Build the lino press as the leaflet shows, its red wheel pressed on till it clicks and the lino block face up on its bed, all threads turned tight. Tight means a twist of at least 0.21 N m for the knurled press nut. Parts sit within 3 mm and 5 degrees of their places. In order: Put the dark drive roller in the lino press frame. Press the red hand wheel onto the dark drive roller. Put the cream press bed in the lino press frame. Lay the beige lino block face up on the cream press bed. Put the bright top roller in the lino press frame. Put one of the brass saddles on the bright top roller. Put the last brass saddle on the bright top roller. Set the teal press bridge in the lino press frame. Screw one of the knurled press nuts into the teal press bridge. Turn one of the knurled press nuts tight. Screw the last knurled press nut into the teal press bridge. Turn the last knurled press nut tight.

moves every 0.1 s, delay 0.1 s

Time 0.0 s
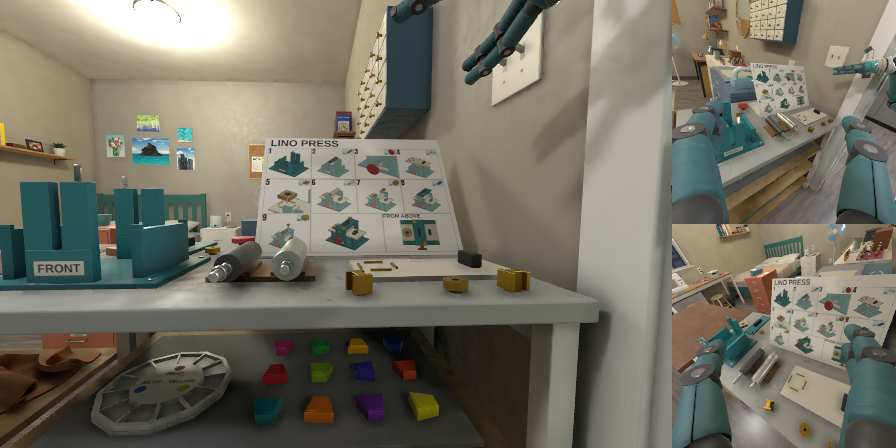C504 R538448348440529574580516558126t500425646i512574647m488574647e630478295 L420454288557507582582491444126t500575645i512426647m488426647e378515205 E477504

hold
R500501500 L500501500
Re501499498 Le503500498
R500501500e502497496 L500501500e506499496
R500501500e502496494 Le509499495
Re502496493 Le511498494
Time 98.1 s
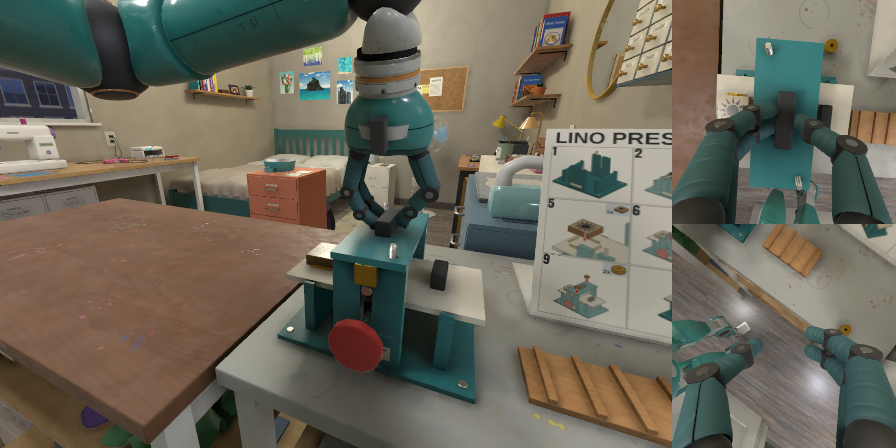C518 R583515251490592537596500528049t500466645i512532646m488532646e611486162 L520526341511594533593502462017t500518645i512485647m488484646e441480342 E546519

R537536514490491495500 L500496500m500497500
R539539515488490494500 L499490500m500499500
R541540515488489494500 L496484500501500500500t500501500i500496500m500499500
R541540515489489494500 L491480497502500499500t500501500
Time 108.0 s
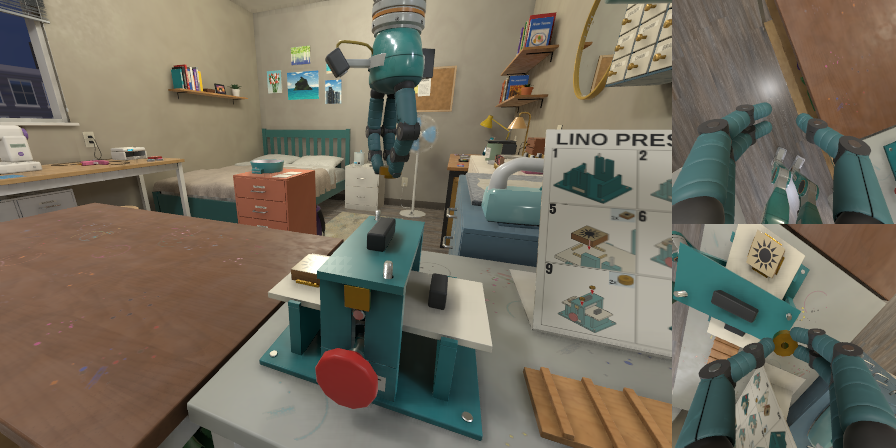C518 R515510351500600500476500597017t500482644i512515646m488517646e580468319 L408512276469591528568501574026t500522646i512479647m488479647e377472205 E477519

hold
hold
hold
hold
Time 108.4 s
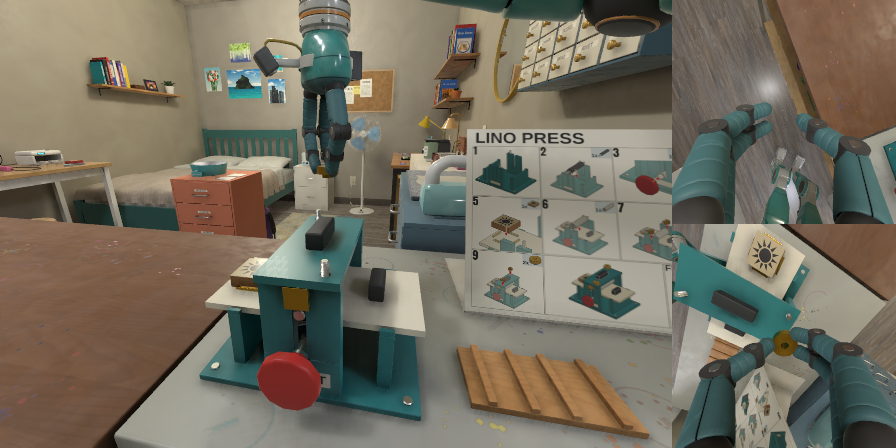C518 R500510352500600500464500593017t500482644i512515646m488517646e568468327 L403512263466591524558501582026t500522646i512479647m488479647e381472189 E469519

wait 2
R500500496500498500500
R500501492500494500500
R501503485500489500500
R502504477500484500500
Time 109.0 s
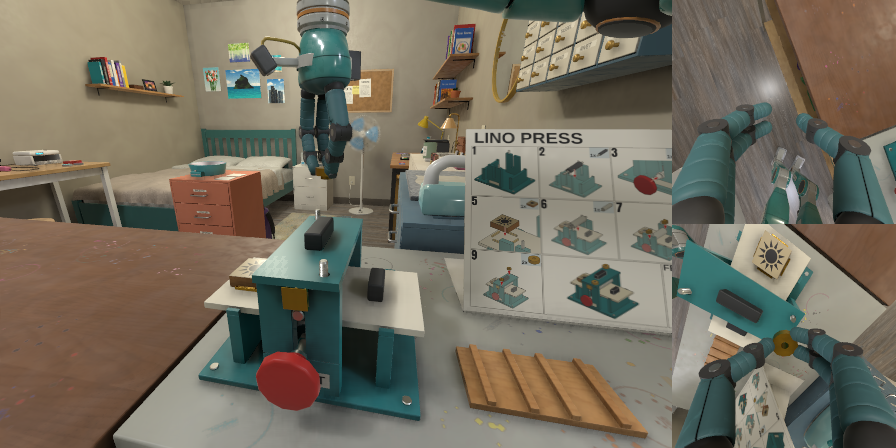C518 R500511348500600500456500590017t500482644i512515646m488517646e570469327 L403512263466591524558501582026t500522646i512479647m488479647e381472189 E469519

R502505469500478500500
R501506463499474500500
R502508459499472500500
R502507459499471500500
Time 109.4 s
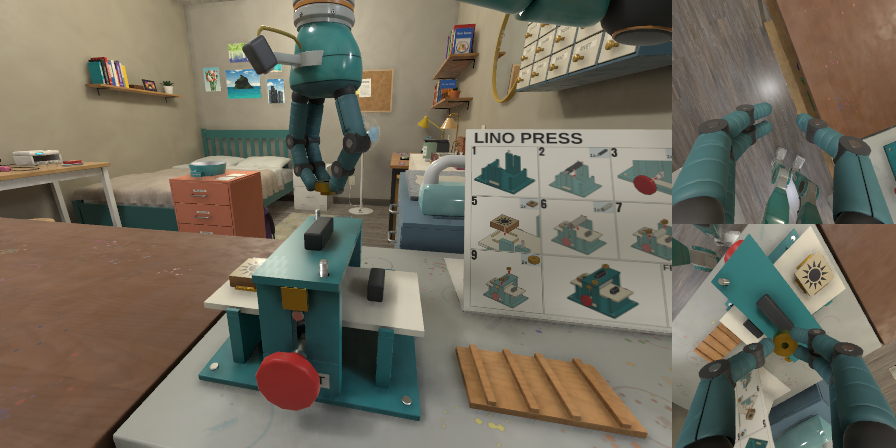C518 R500513335500600500430500571017t500482644i512515646m488517646e573470327 L403512263466591524558501582026t500522646i512479647m488479647e381472189 E469519

R502507459499471500500
R501507461499472500500
R501506466500476500500
R501505473500481499500
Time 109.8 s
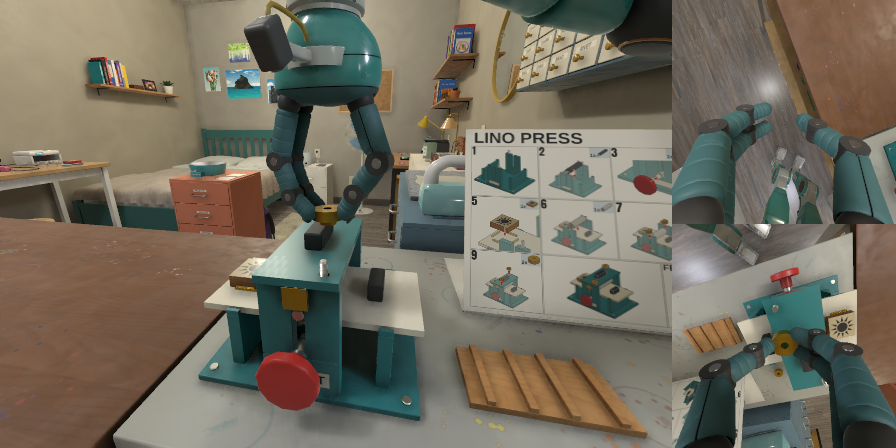C518 R501516318500600500407499536017t500482644i512515646m488517646e574472327 L403512263466591524558501582026t500522646i512479647m488479647e381472189 E469519

R501503483499488499500
R501502490499493500500
R500501495499496500500
hold
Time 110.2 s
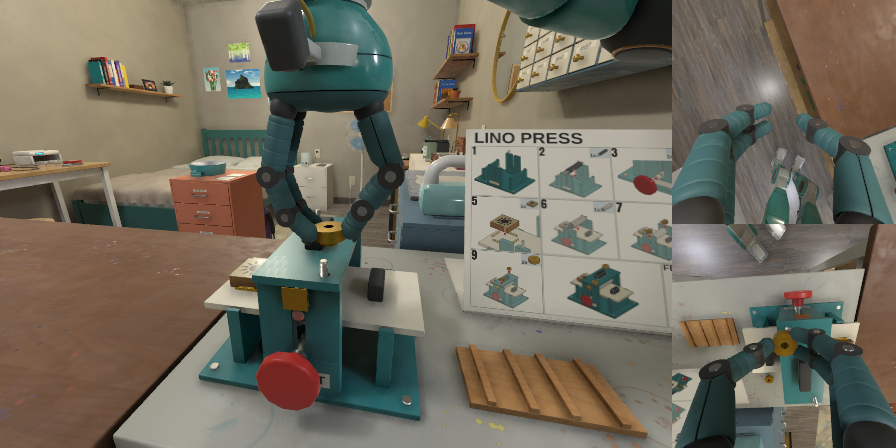C518 R502518311500600500402500519017t500482644i512515646m488517646e573474327 L403512263466591524558501582026t500522646i512479647m488479647e381472189 E469519

R500499500
hold
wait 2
R500501500501500501500
R499502501
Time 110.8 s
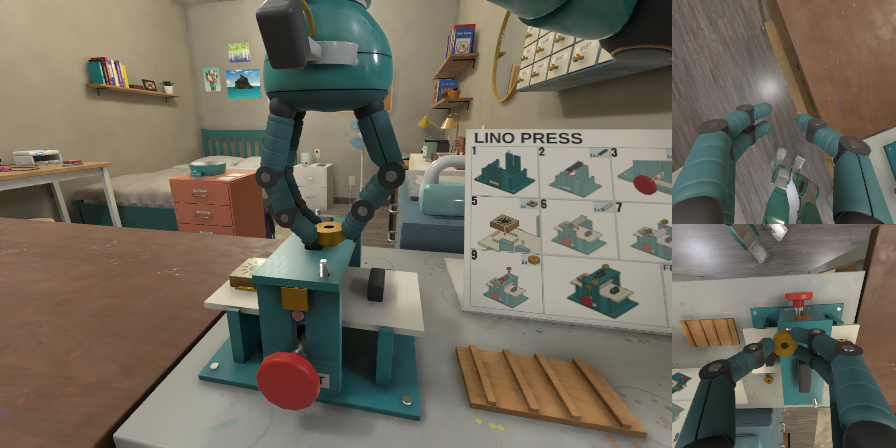C518 R502518311500600500402500519017t500482644i512515646m488517646e573474327 L403512263466591524558501582026t500522646i512479647m488479647e381472189 E469519

R498504501501500501500
R498505501501500502500
R499505501501500502500
R499504501501500502500
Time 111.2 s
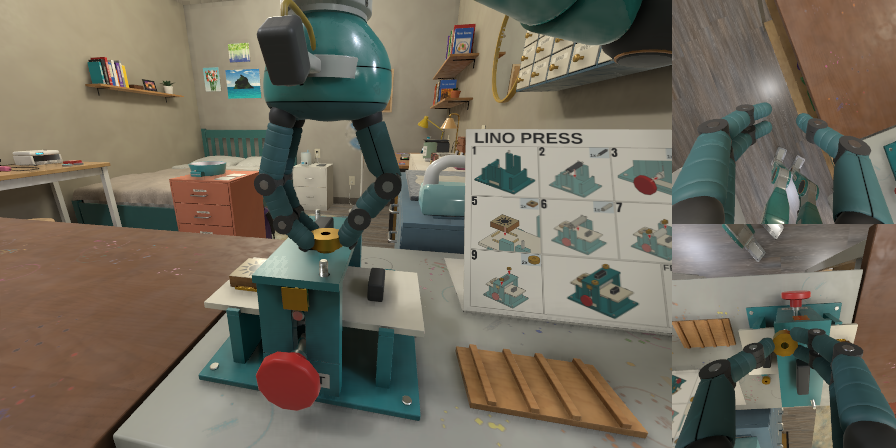C518 R501519311498600501402498519017t500482644i512515646m488517646e574475327 L403512263466591524558501582026t500522646i512479647m488479647e381472189 E469519

R498505501501500502500
R499505501
R500505500
R500505500
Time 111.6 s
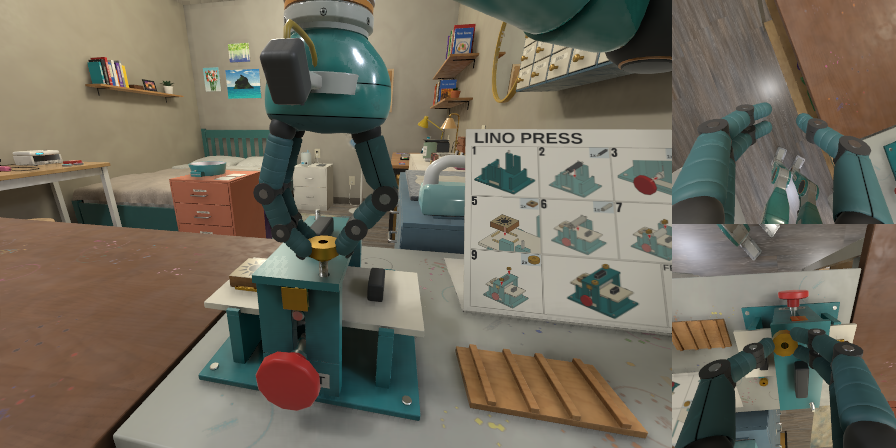C518 R501522312496600502402495519017t500482644i512515646m488517646e575476327 L403512263466591524558501582026t500522646i512479647m488479647e381472189 E469519

R500505500
R500505500
R500505500
R500505500
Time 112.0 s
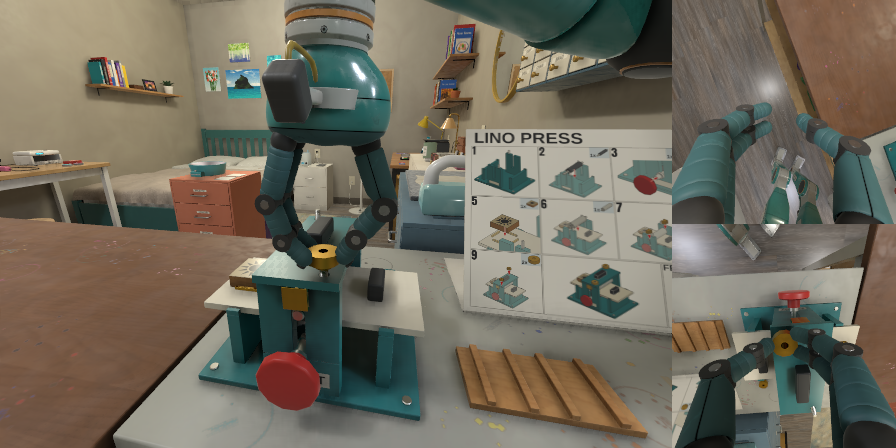C518 R500524312496600502402495519017t500482644i512514646m488517646e575477327 L403512263466591524558501582026t500522646i512479647m488479647e381472189 E469519

R500504500
hold
hold
R500501499500524500500t500531484i500473486m500471485
R499501499500548500500
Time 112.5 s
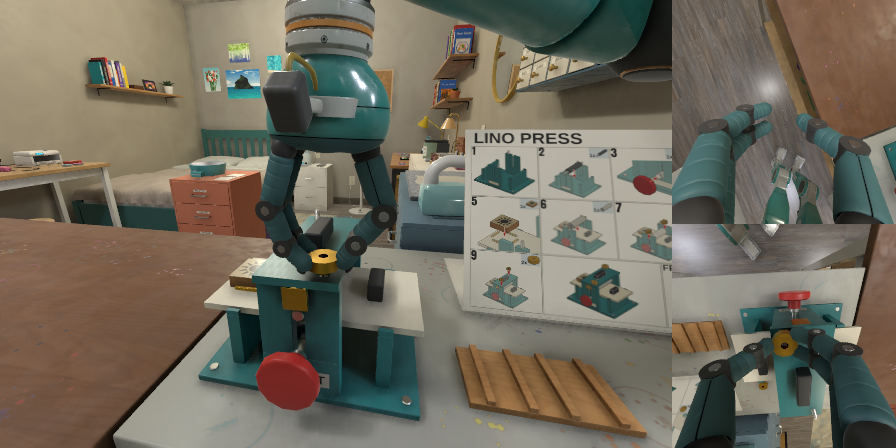C518 R500525312496600502402495519017t500482644i512514646m488517646e575478327 L403512263466591524558501582026t500522646i512479647m488479647e381472189 E469519

R499501499500557500500t500529485i500475487m500472486
R499501499500557500500t500529486m500473487
R499501499500557500500t500528486i500475488
R499501499500558500500i500476488e495493501
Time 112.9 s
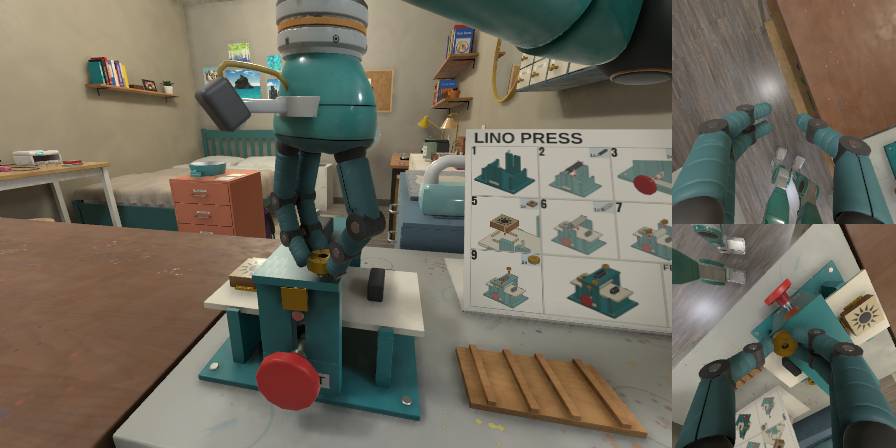C518 R500525311499600504451496587017t500481645i512514646m488517646e572479327 L403512263466591524558501582026t500522646i512479647m488479647e381472189 E469519

R499501500500558500500m500474487e496487501
R499501500500558500500
R499501500500558500500
R499501500500557500500t500527487
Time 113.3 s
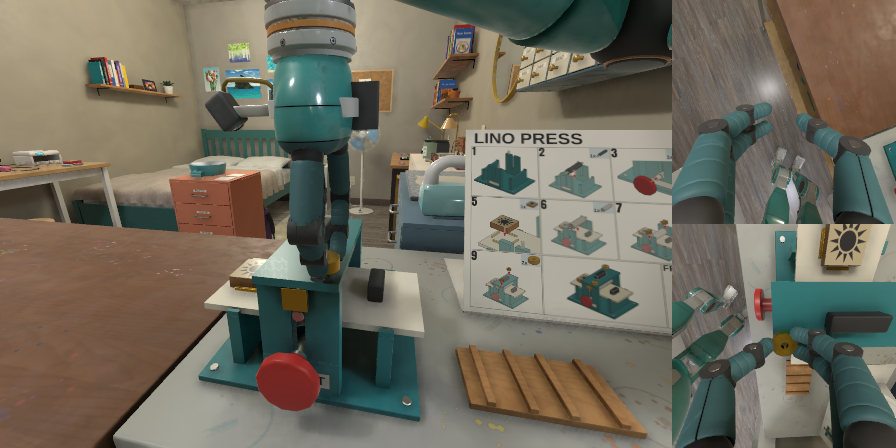C518 R500525312503600503534496594017t500481644i512515646m488517646e570476327 L403513263466591524558501582026t500522646i512479647m488479647e381472189 E469519

R500501500500557500500
R500501501500557500500
R500501501500557500500
R500501501500558500500
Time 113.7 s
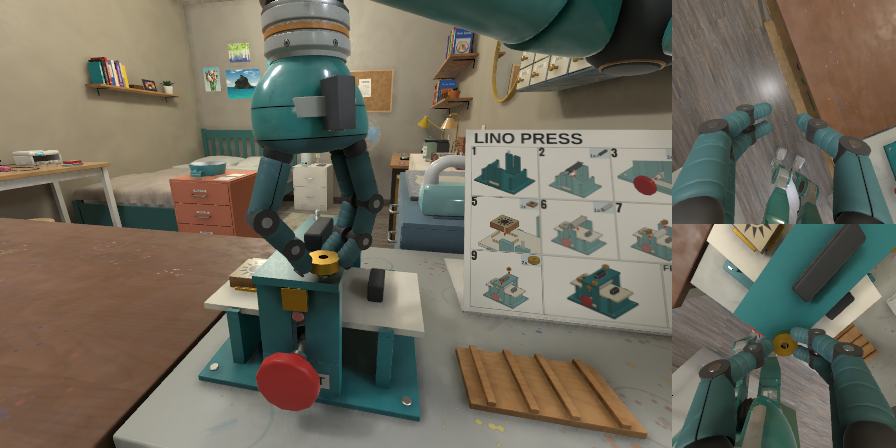C518 R500525312504600500589496546017t500481645i512515646m488517646e570476327 L403513263466591524558501582026t500522646i512479647m488479647e381472189 E469519

R500501501500558500500e504498500
R500501500500558500500
R501501500500557500500
R501501500500557500500
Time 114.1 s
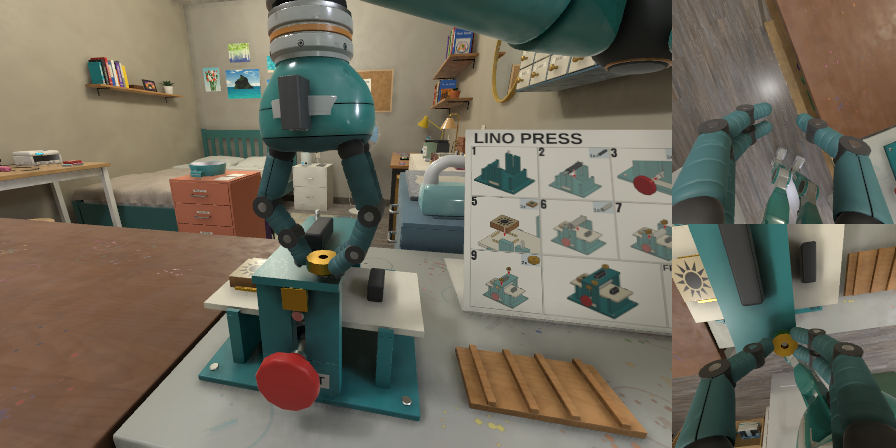C518 R500525312503600496593496463017t500481645i512515646m488517646e572476327 L403513263466591524558501582026t500522646i512479647m488479647e381472189 E469519

R501501500500558500500
R501501500500558500500
R501501500500557500500
R501501500499557500500
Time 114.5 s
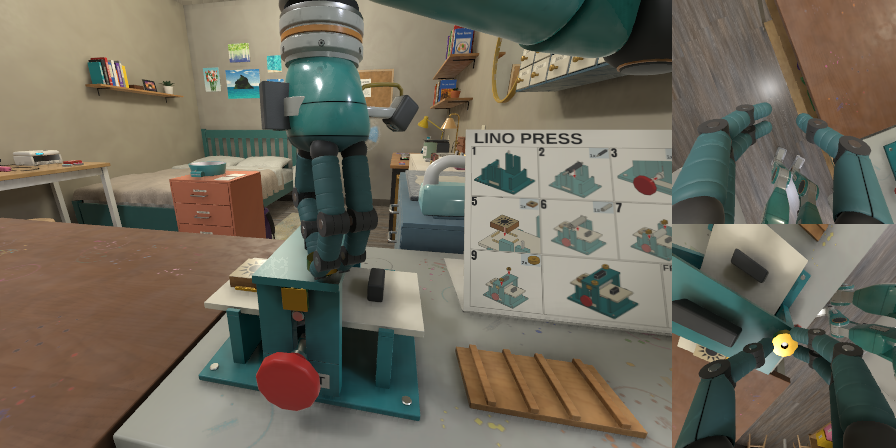C518 R500525312499600496533496406017t500481645i512514646m488517646e574476327 L403512263466591524558501582026t500522646i512479647m488479647e381472189 E469519

R501501499499558500500
R501501499500558500500
R501501499500558500500
R501501499500554500500e502497500
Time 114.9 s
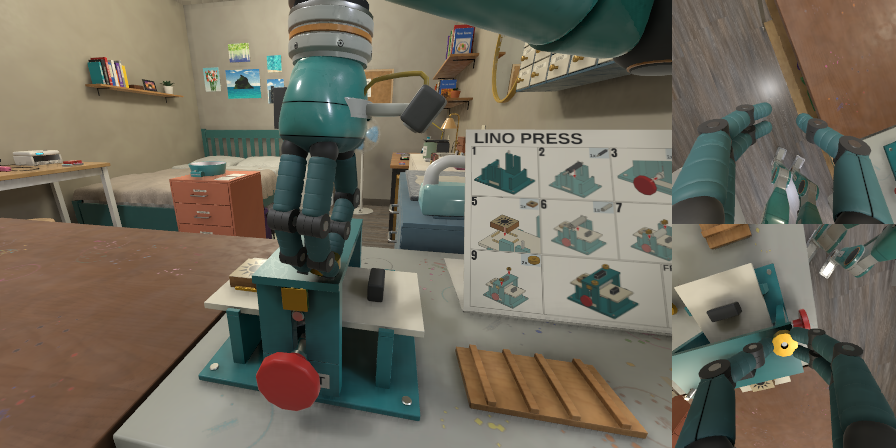C518 R501525312495600498442495419017t500481645i512514646m488517646e577477326 L403512263466591524558501582026t500522646i512479647m488479647e381472189 E469519

R500501499500533500500
R500501500500512500500
hold
hold
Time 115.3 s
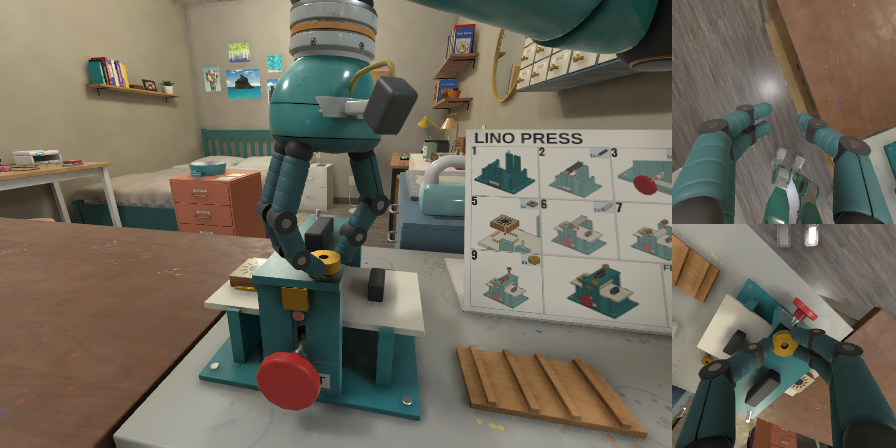C518 R501525312495600500414495449017t500481645i512514646m488517646e577476326 L403512263466591524558501582026t500522646i512479647m488479647e381472189 E469519

Rt500521491i500482492m500480492
R501500500500499500500t500507498i500494498m500493498
R500498500500496498500t500499500i500501500m500501500
R499497501500489495500t500498500i500502500m500502500
R499496501501470496500t500497500i500503500m500502500
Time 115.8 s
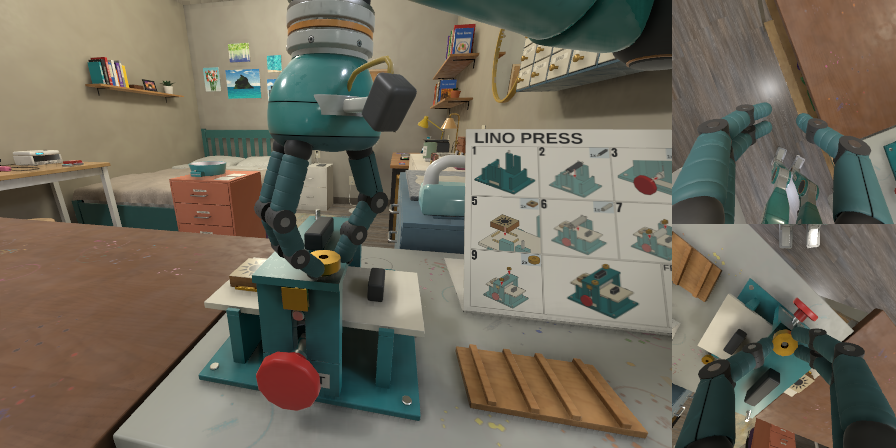C518 R501525312497600500416497445021t500479645i512516647m488519647e576475327 L403512263466591524558501582026t500522646i512479647m488479647e381472189 E469519

R500495501501451499500t500496499i500503499m500503499
R500497500500442500500t500494500i500507499m500506499
R500499500500440500500t500496500i500507500m500505500
R499500500500440500500t500499501i500505501
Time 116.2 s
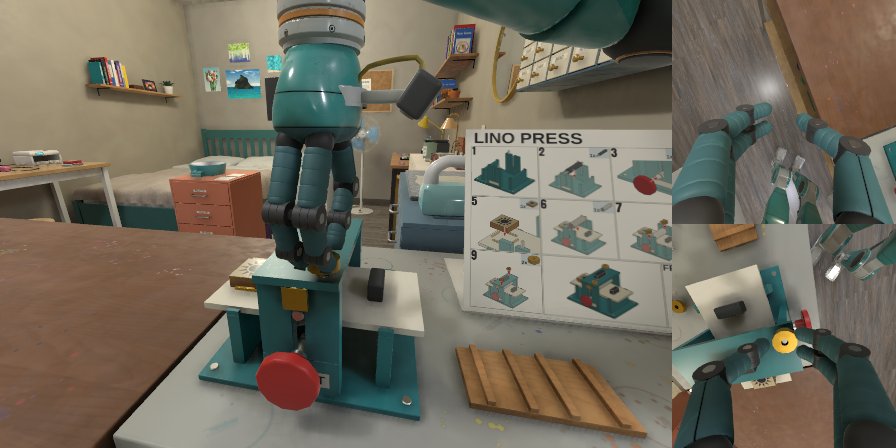C518 R501523312499600500484500401032t500474645i512523646m488524646e573475327 L403512263466591524558501582026t500522646i512479647m488479647e381472189 E469519

R499500500500441500500t500500501
R499500500500441500500
R499500500500441500500
R499501499500441500500
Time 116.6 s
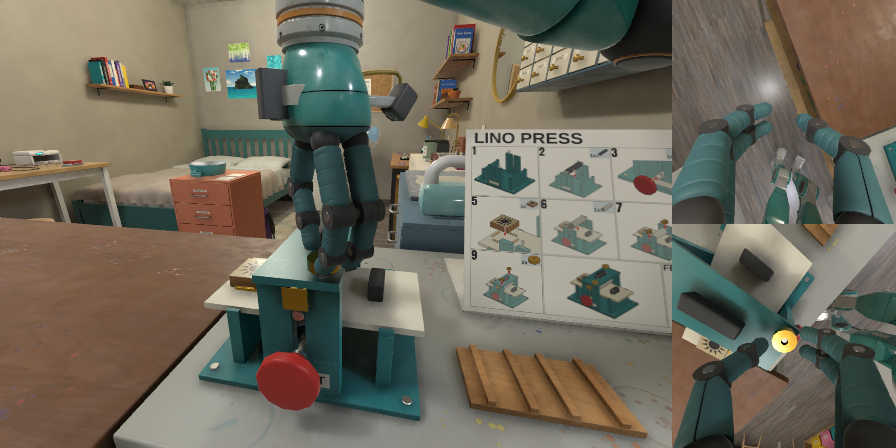C518 R500523312499600500566500425034t500474646i512525647m488525647e573475327 L403512263466591524558501582026t500522646i512479647m488479647e381472189 E469519

R500501499500441500500
R500500499500440500500
R500500500500441500500
R500500500500441500500e501497500
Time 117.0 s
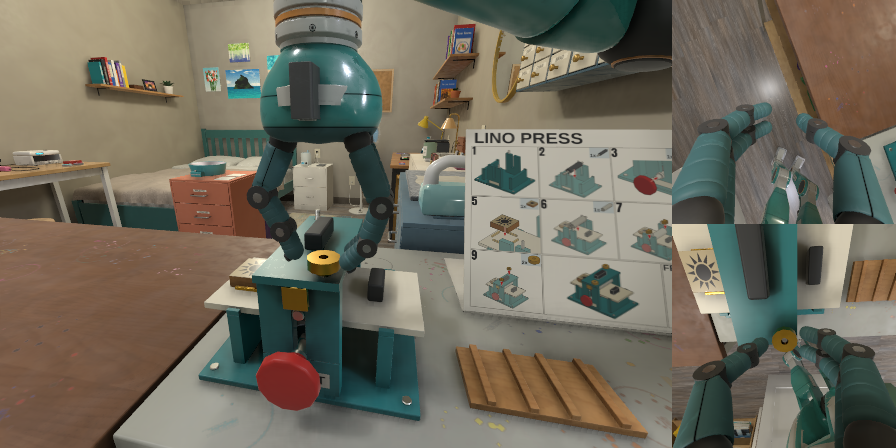C518 R500523312499600500600501493034t500474646i512525647m488525647e573476327 L403512263466591524558501582026t500522646i512479647m488479647e381472189 E469519

R501500499500441500500
R500500499500441500500
R500500500500441500500
R500500500500440500500
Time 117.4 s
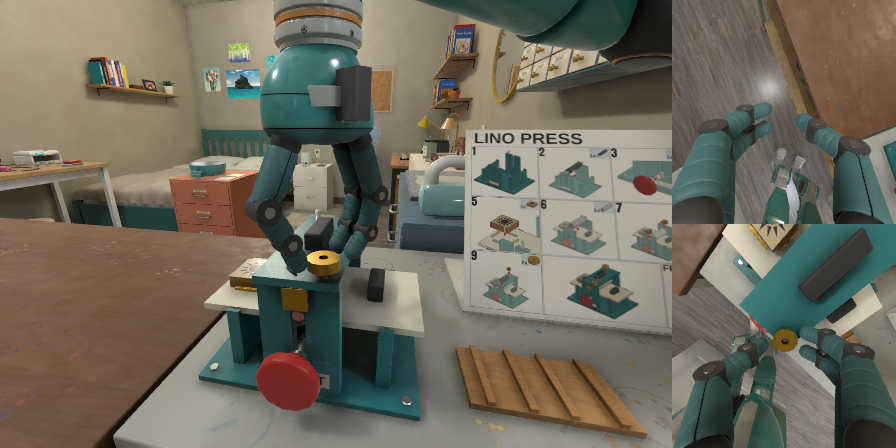C518 R500523311500600500570501572034t500474646i512525647m488525647e573475327 L403513263466591524558501582026t500522646i512479647m488479647e381472189 E469519

R501500500500440500500
R501500500500441500500
R501500500500441500500
R501500500500441500500
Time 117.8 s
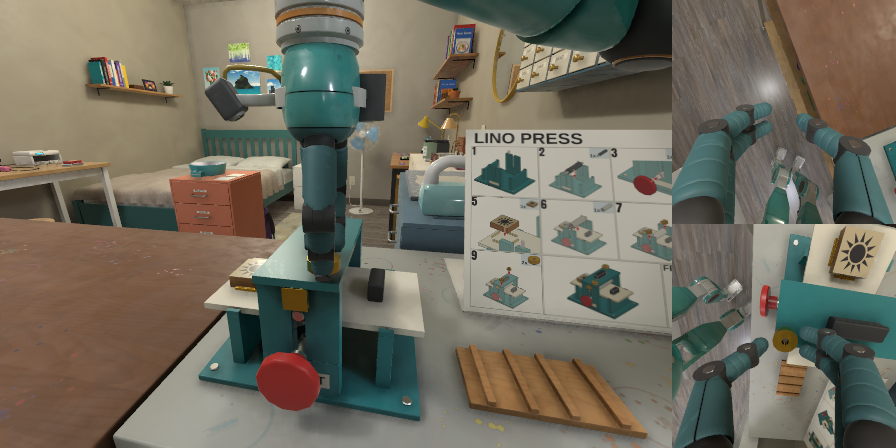C518 R500523311500600500489500599034t500474646i512525647m488525647e573475327 L403513263466591524558501582026t500522646i512479647m488479647e381472189 E469519

R500500500500440500500
R500501500500440500500
R500503500500441500500
R501504501500441500500
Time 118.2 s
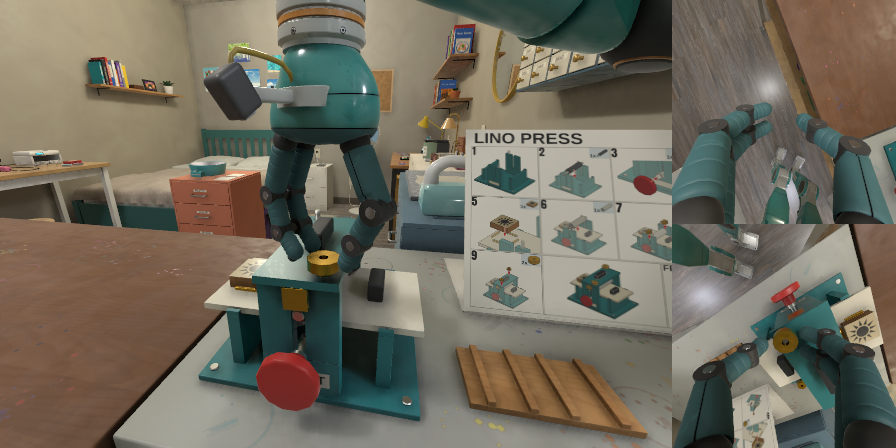C518 R501524311499600500410499544034t500474646i512525647m488525647e573476327 L403513263466591524558501582026t500522646i512479647m488479647e381472189 E469519

R500504501500445500500
R500502501500465500500
R500501500
R500500500500498500500
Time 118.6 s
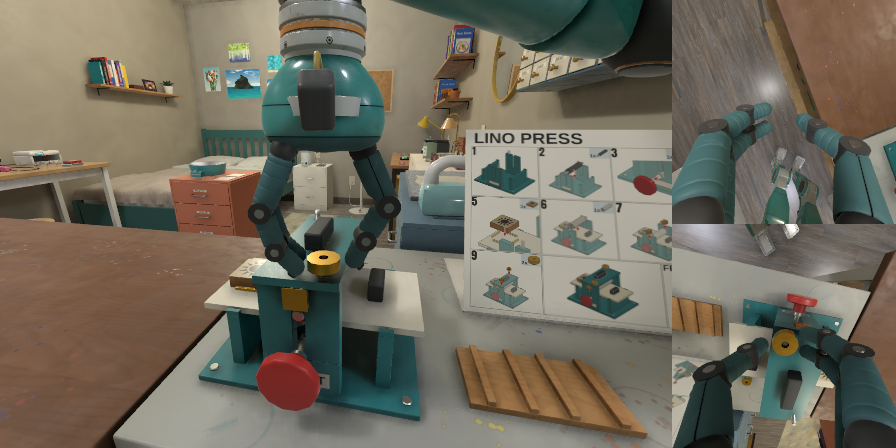C518 R501525312499600500400499493034t500474646i512525647m488525647e574477327 L403512263466591524558501582026t500522646i512479647m488479647e381472189 E469519

hold
hold
R500500500500503499500t500505500i500495500m500496500
R500500501500505499500t500506500i500494500m500495500
R499500501500507500500t500506500m500495500
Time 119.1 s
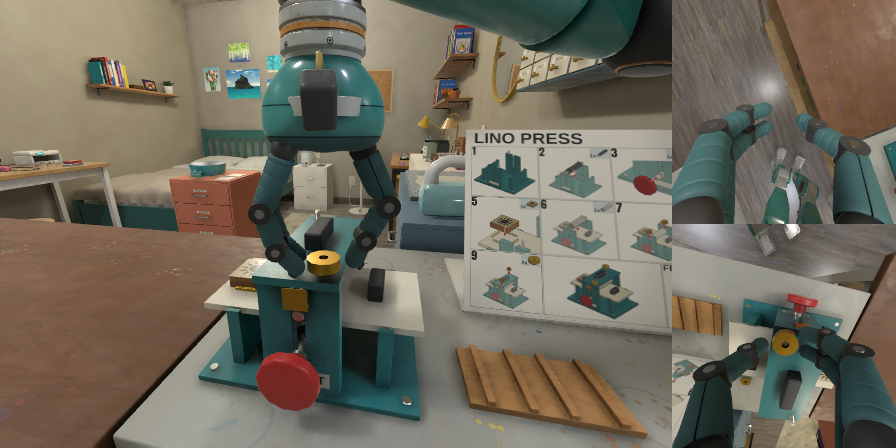C518 R501525312500600500400500494033t500474646i512524647m488525647e574477327 L403512263466591524558501582026t500522646i512479647m488479647e381472189 E469519

R500500500500511500500t500506500i500494500m500495500
R500500499500529500500t500501500i500494500m500495500e500497501
R500500499500548500500i500499500m500498500
R500500500500557500500t500513495i500492497m500491497
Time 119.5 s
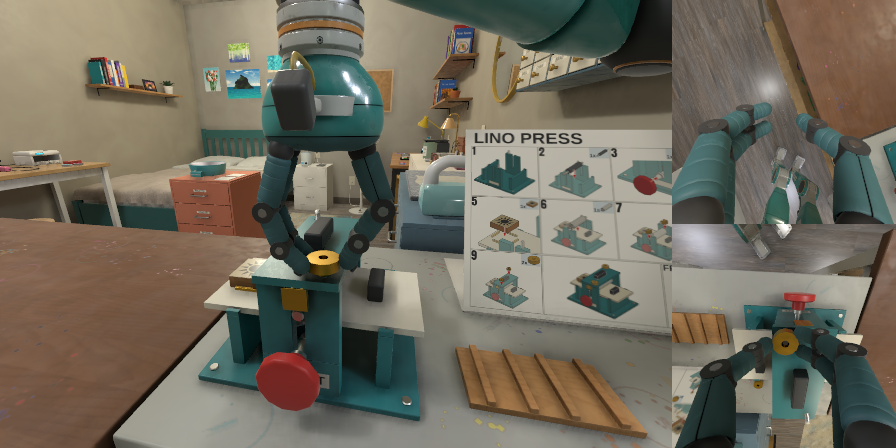C518 R501525312500600500402500518022t500480646i512518647m488520647e573476327 L403512263466591524558501582026t500522646i512479647m488479647e381472189 E469519

R500500500500559500500t500525489i500484493m500483493
R500501500500559500500t500532482i500477489m500476489
R499500500501559500500t500530483i500477489
R499500501501559500500t500530484i500476490m500476490
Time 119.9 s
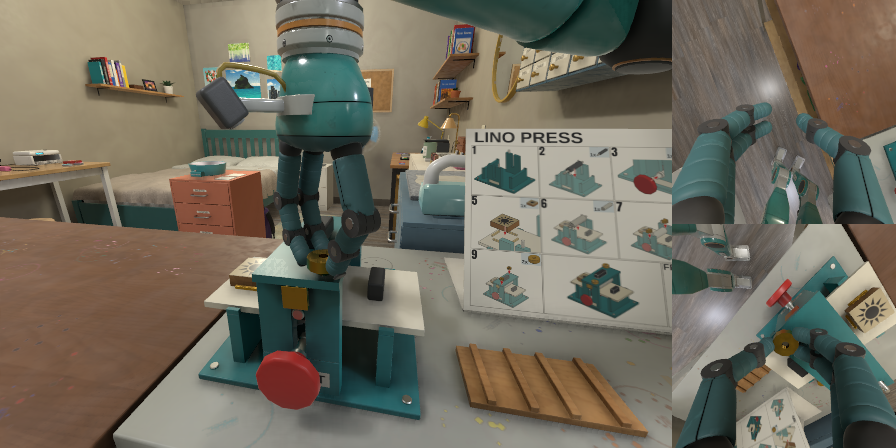C518 R500525311500600499449500586018t500482645i512517646m488518646e573476327 L403512263466591524558501582026t500522646i512479647m488479647e381472189 E469519

R499499501500560500500i500476489
R500499501500560500500t500527486i500479491m500479491
R500499501500559500500t500530484i500476489m500476489e500497500
R500499501500559500500t500527487i500479491m500479491
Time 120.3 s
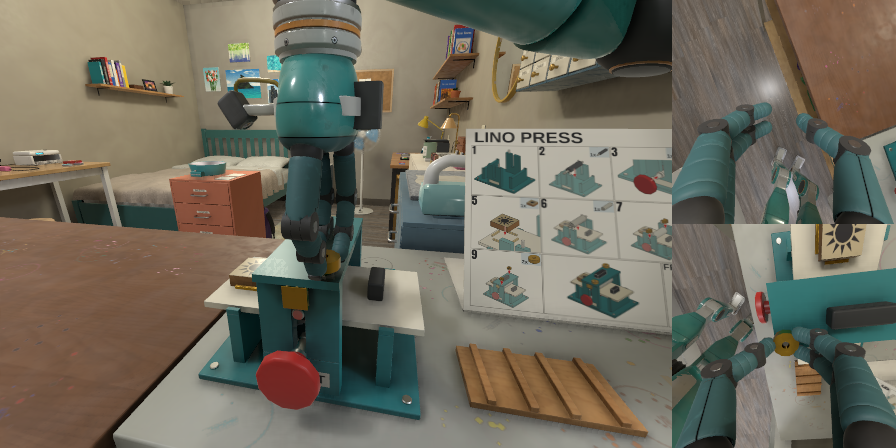C518 R500525311500600500535500594017t500482645i512517646m488517646e573477327 L403512263466591524558501582026t500522646i512479647m488479647e381472189 E469519

R500499501500560500500t500530484i500476489m500476489
R500499501500559500500
R501499501500559500500t500525488i500480492m500480492
R501499501500559500500t500521490i500483493m500483493
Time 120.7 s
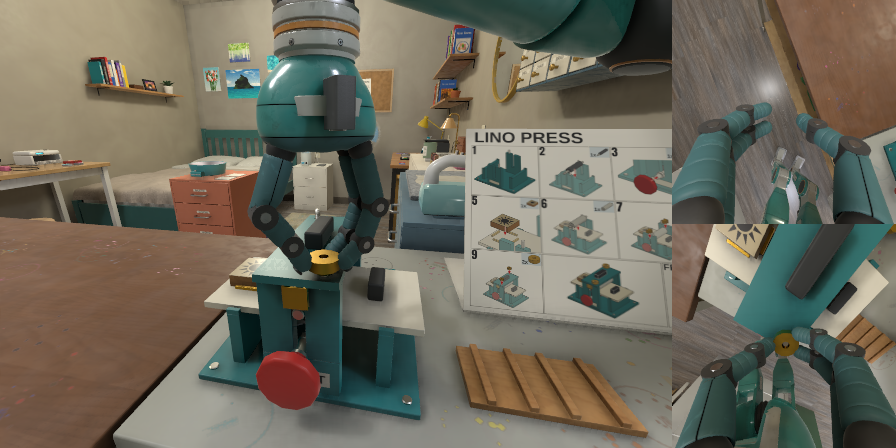C518 R500525312500600499597500523017t500482645i512516646m488517646e573477327 L403512263466591524558501582026t500522646i512479647m488479647e381472189 E469519

R501499500501560500500t500523490i500482493m500482493
R501499500501560499500t500526487i500480491m500480491
R500499500500559500500t500522490i500483493m500483493
R500499500500559500500t500525488i500481492m500481492
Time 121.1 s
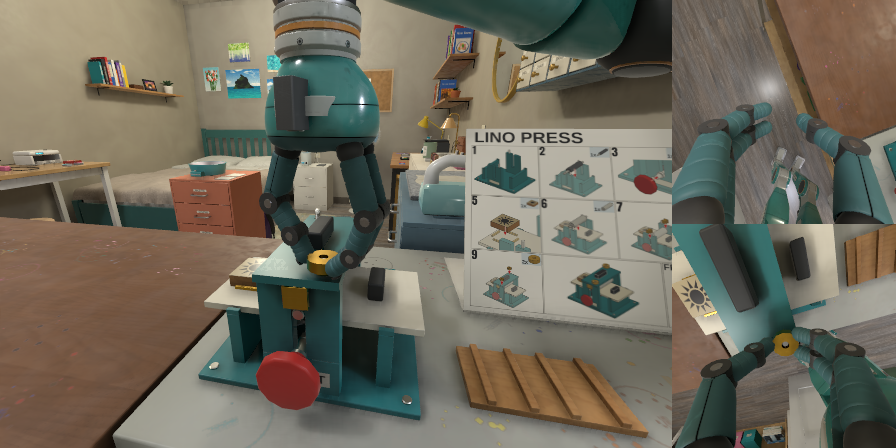C518 R500525312500600500585500448018t500482645i512516646m488517646e573477327 L403512263466591524558501582026t500522646i512479647m488479647e381472189 E469519

R501499500500559500500t500522490i500483493m500483493e501497500
R500499500500559500500
R500499500500559500500
R500499500500560500500
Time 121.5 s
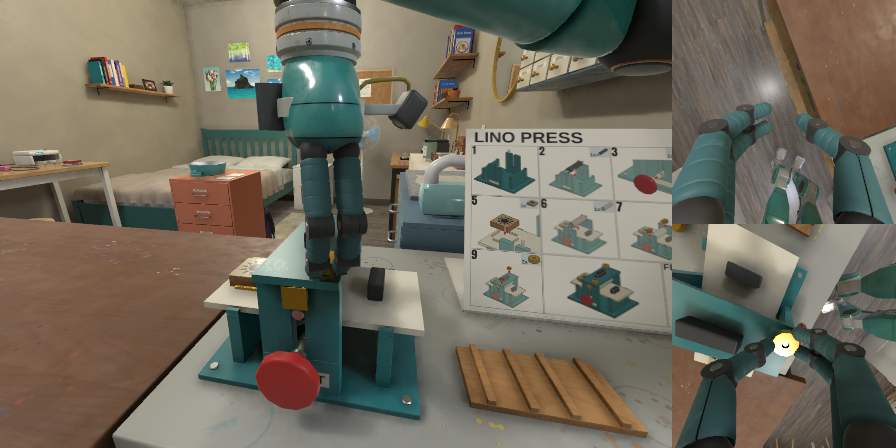C518 R500525312500600500515500401018t500482645i512517646m488517646e573476327 L403512263466591524558501582026t500522646i512479647m488479647e381472189 E469519

R500499500501560500500t500525488i500481492m500481492
R500499500501559500500t500523489i500482493m500482493
R500499500500555500500t500526487i500480491m500480491
R500499500500535500500t500529485i500477490m500478490
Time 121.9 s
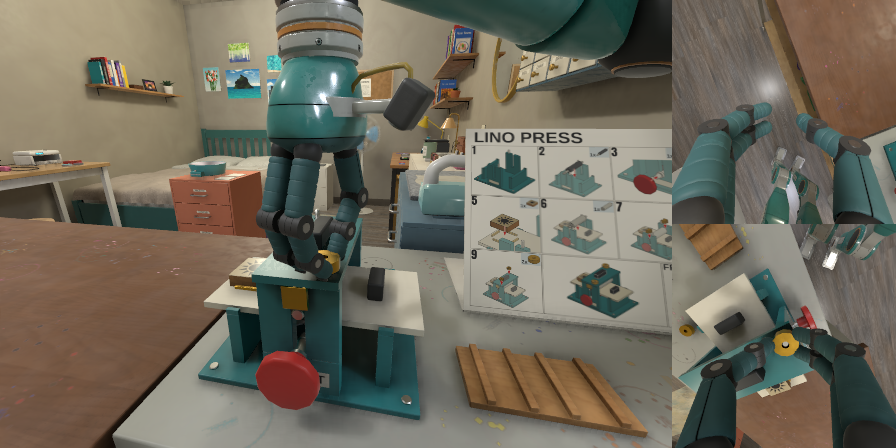C518 R501525312500600500433500425018t500482645i512517646m488517646e573477327 L403512263466591524558501582026t500522646i512479647m488479647e381472189 E469519

R499499500500513500500t500530484i500476489m500476489
hold
Rt500527486i500479491m500479491
Rt500522490i500483493m500483493
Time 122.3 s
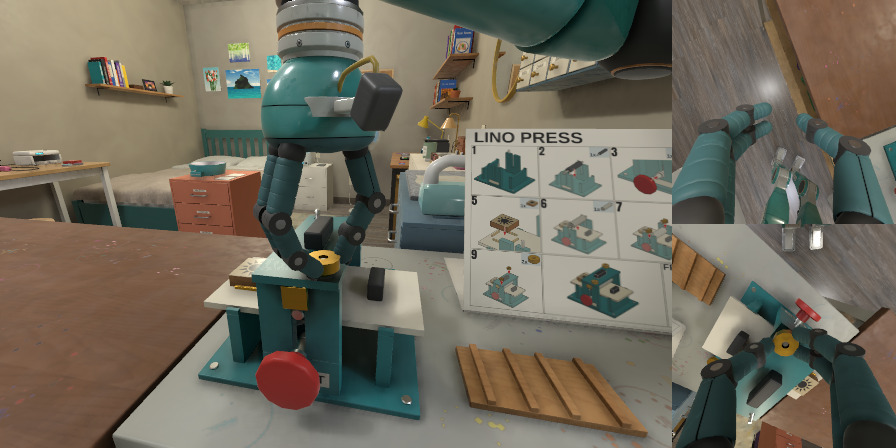C518 R501525312500600499413500450018t500482645i512516646m488517646e573477327 L403512263466591524558501582026t500522646i512479647m488479647e381472189 E469519

Rt500508497i500494498m500494498
R499498500t500499500i500501500m500501500
R500497500500496500500t500498500i500502500m500502500
R500497501500489500500t500497500i500503500m500503500
R500496501500470500500t500497500i500504500m500504500
R500497500500451500500t500495500i500506500m500506500
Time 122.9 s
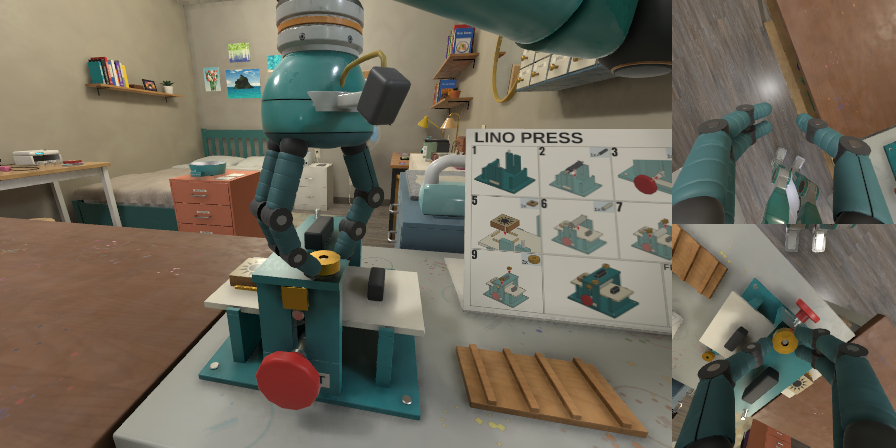C518 R500524312500600500421500439024t500478646i512520647m488520646e573477327 L403512263466591524558501582026t500522646i512479647m488479647e381472189 E469519

R500498500500443500500m500504500
R500500500500441500500
R499500500500440500500
R499500500500440500500
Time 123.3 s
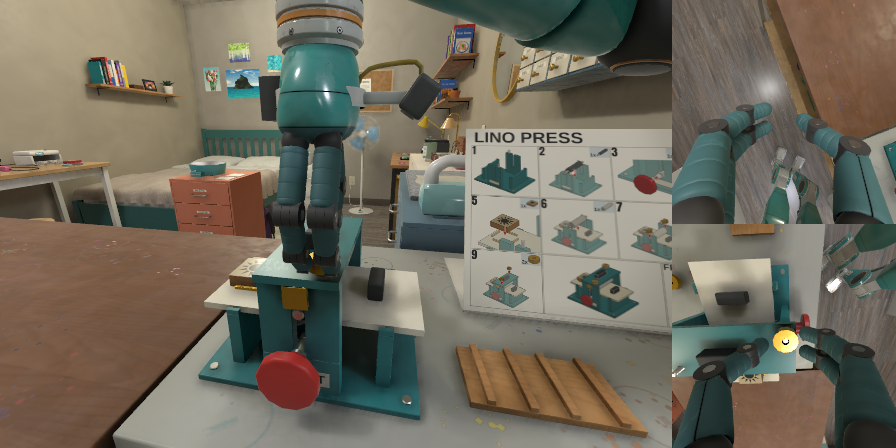C518 R500523312500600500493500400033t500474646i512525647m488524646e573476327 L403512263466591524558501582026t500522646i512479647m488479647e381472189 E469519

R499500500500441500500
R500500499500441500500
R500500499500441500500e500496500
R500500500500440500500
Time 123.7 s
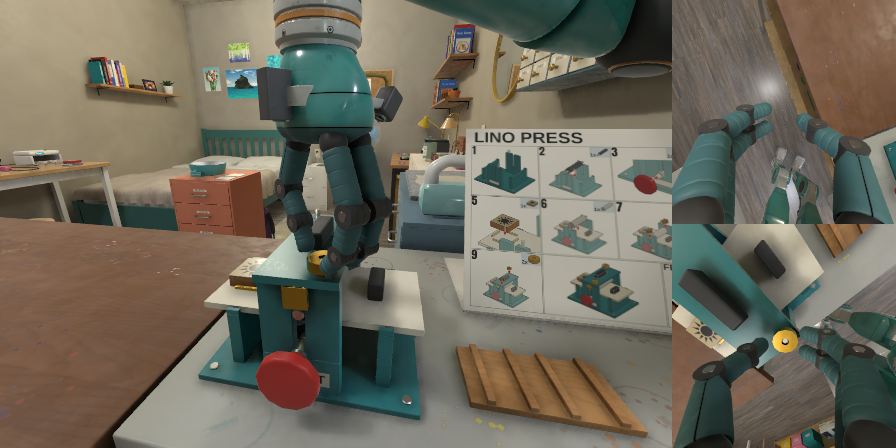C518 R500523312500600500573500431034t500474646i512525647m488525646e573477327 L403512263466591524558501582026t500522646i512479647m488479647e381472189 E469519

R500500500500440499500
R500500499499440499500
R500500499499441500500
R500500500500441501500
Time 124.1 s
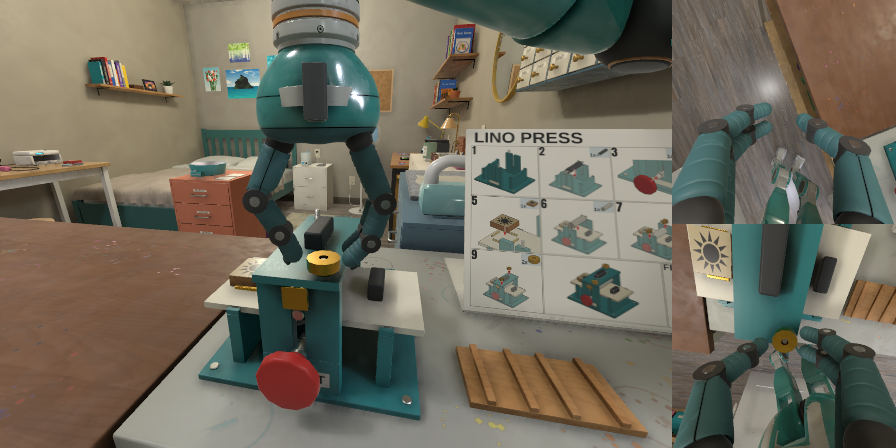C518 R500523312500600499597500524034t500474646i512525647m488525646e572476327 L403512263466591524558501582026t500522646i512479647m488479647e381472189 E469519

R500500500500440500500
R501500499500440500500
R501500499500441500500
R501500500500441500500
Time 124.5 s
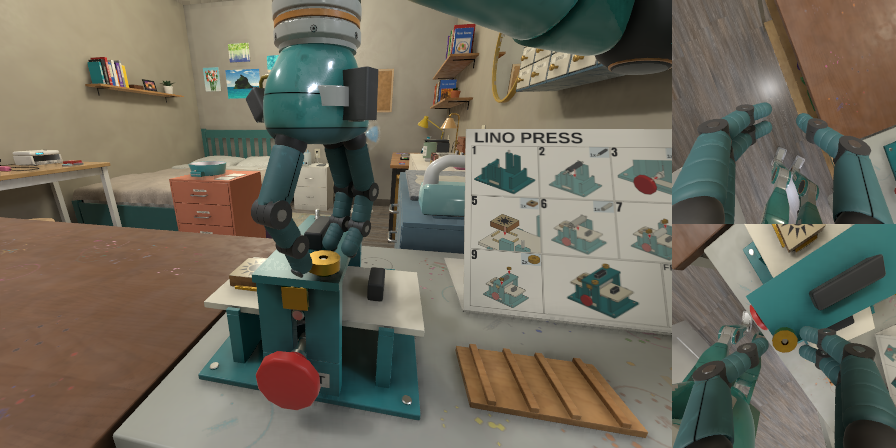C518 R500523312500600500543500590034t500474646i512525647m488525646e573476327 L403512263466591524558501582026t500522646i512479647m488479647e381472189 E469519

R500500500499440500500
R500500500499441500500
R500500500500441500500
R501500500500440500500
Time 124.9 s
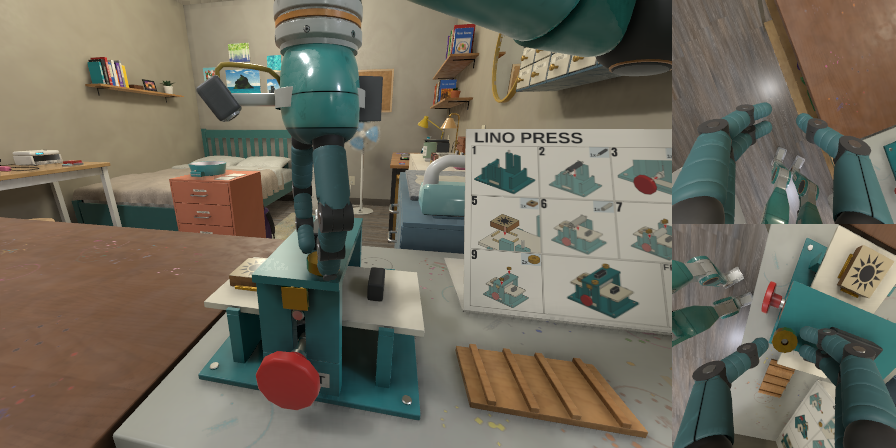C518 R500523312500600500468500595034t500474646i512525647m488525646e573476327 L403512263466591524558501582026t500522646i512479647m488479647e381472189 E469519

R501501501500440500500
R501502501500440500500
R500503501499441500500
R500504500499444500500
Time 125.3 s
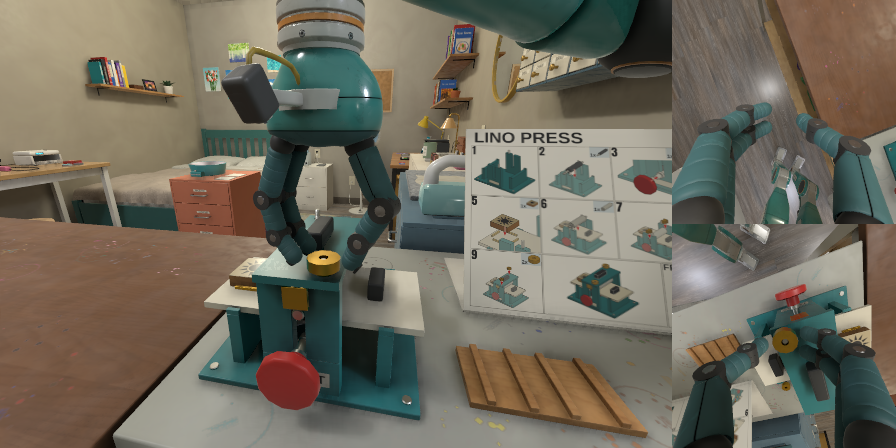C518 R501524312500600500406500534034t500474646i512525647m488525646e573477327 L403512263466591524558501582026t500522646i512479647m488479647e381472189 E469519

R500502500500465500500
R500500500501487500500
hold
hold
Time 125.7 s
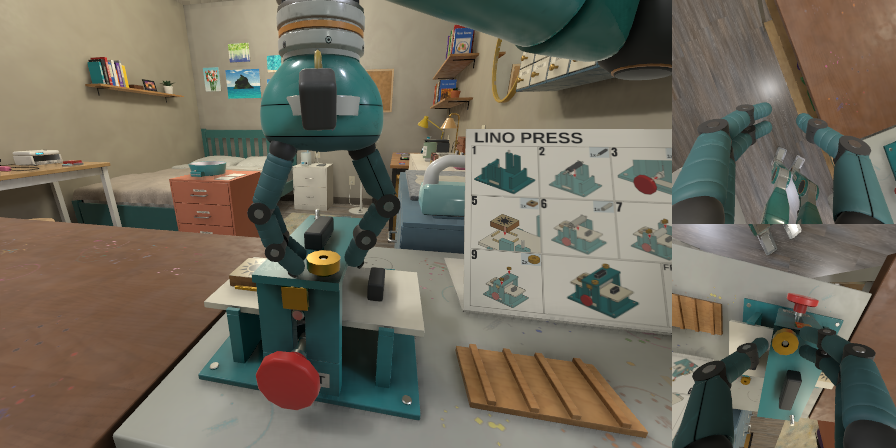C518 R501525312500600500400500492034t500474646i512525647m488525646e573477327 L403512263466591524558501582026t500522646i512479647m488479647e381472189 E469519

R500501500499503500500t500504500i500495500m500496500
R499501500499505500500t500505500
R499500500500507500500t500505500i500495500m500496500
R500500500500511500500t500505500i500494500m500496500
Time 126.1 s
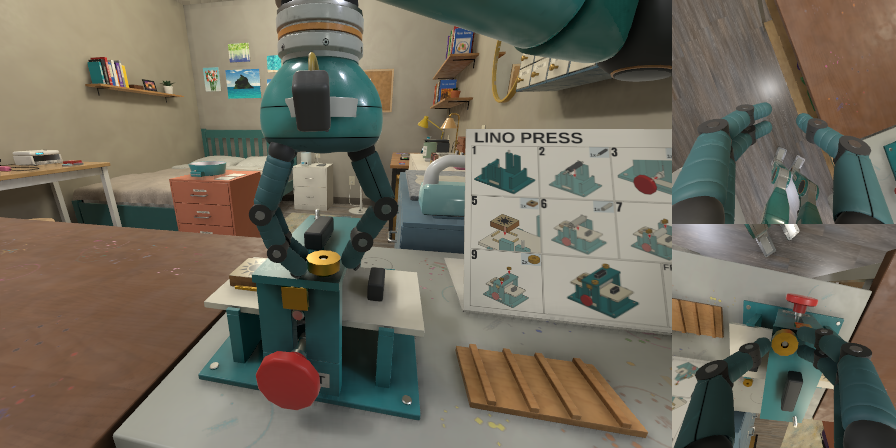C518 R500525312500600499400500499026t500478646i512521647m488521646e573478327 L403512263466591524558501582026t500522646i512479647m488479647e381472189 E469519

R500500500500529500500t500501500i500494500m500496500
R500500500500548500500t500499500i500494500m500496500e501497500
R500500499500557500500t500506498i500496499m500497499
R500500500500560500500t500519492i500489495m500489496
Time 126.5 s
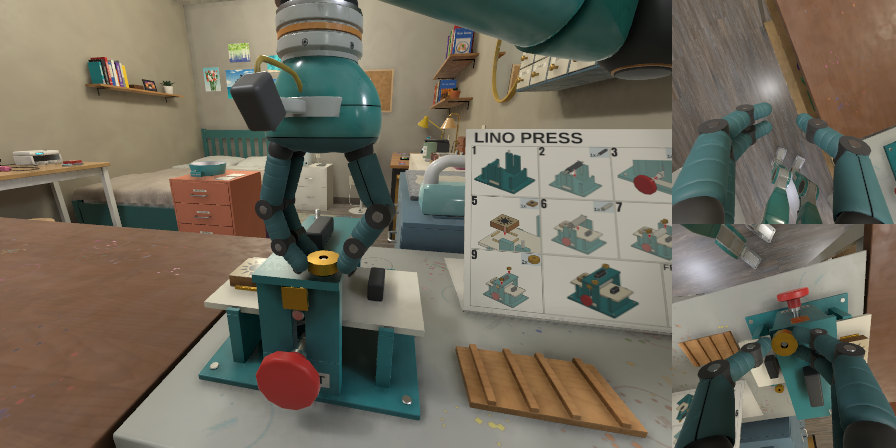C518 R500525312500600499411500546023t500478646i512517647m488519647e573477327 L403512263466591524558501582026t500522646i512479647m488479647e381472189 E469519

R500500500500560499500t500529486i500480490m500480491
R500500500500560499500
R500499501501559500500t500528486i500478490m500479491
R500499501501559500500t500525488i500481491m500481492
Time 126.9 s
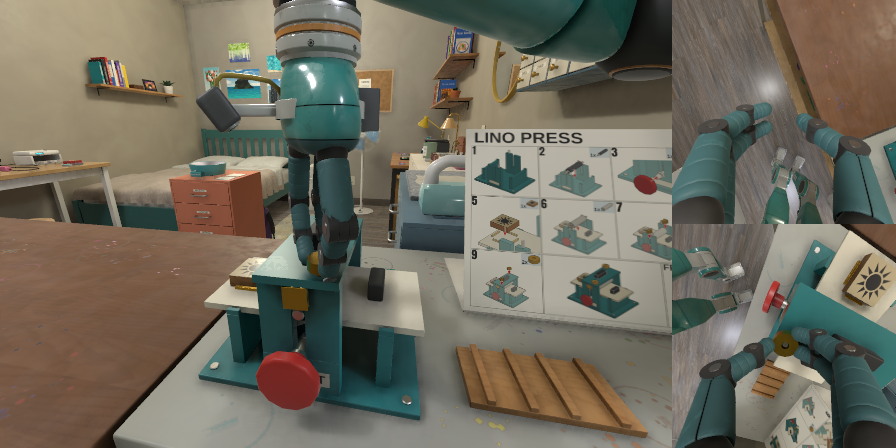C518 R500525312500600499491501600018t500482645i512516646m488517646e573478327 L403512263466591524558501582026t500522646i512479647m488479647e381472189 E469519

R500499501500560500500t500527486i500479490m500479491
R500499500500559500500t500529485i500478489m500478490
R500499500500559499500i500478490
R500499500500560499500
